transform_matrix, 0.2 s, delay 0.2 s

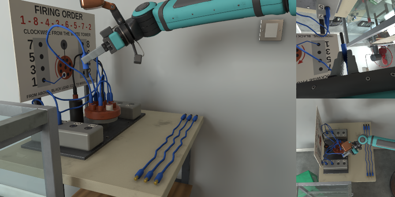R 798 -350 1093, 84 16 -52, -22 97 -5, 10. Camera 571 387 1142, 5 -97 -22, -100 -5 0
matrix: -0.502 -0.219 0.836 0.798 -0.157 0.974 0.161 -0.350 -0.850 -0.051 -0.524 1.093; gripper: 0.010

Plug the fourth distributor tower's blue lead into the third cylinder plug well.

matrix: -0.426 -0.126 0.896 0.832 -0.051 0.992 0.116 -0.372 -0.903 0.004 -0.429 0.981; gripper: 0.000
